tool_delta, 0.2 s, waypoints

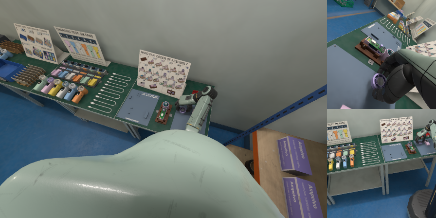R 148 794 453, 0 100 0, -95 0 31, 42, tips 20 25 149, 31 86 150, 8 86 150, -13 50 68. Base. Head 19 60. Camera 1649, 0 87 50, 100 0 0

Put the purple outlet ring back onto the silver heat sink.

R500507494500500500485t501517497i499492499m500492498r500501499 B500500500 E499500
